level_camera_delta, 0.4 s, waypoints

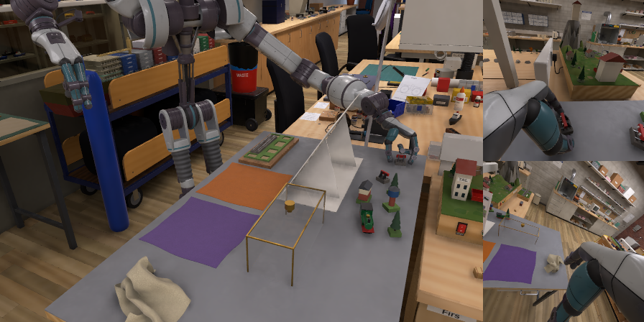R -433 252 926, 0 100 0, 59 0 -80, 119, tips 21 -14 152, 30 130 154, 6 130 155. L 594 636 1291, -18 82 -55, -95 0 31, 32, tips 22 -22 153, 22 -94 155, 8 -54 93. Base. Camera 1506, -1 44 90, 100 3 0

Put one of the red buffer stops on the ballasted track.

R501501500 L500499500500500500487t501490499i501509499m500501496 B499499500
